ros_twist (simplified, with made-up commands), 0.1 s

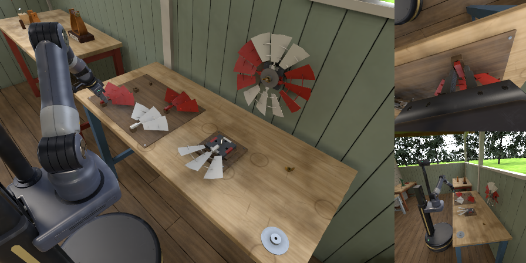R 400 452 36, 33 0 -94, -1 100 -1, 22. Base. Camera -10 -612 779, 55 49 -68, 70 -71 4

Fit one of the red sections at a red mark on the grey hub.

twist: {linear: {x: 0.000, y: 0.000, z: 0.000}, angular: {x: 0.00, y: 0.00, z: 0.00}}
gripper: {position: 0.000}
cmd_vel: {linear: {x: 0.000, y: 0.000}, angular: {z: 0.00}}
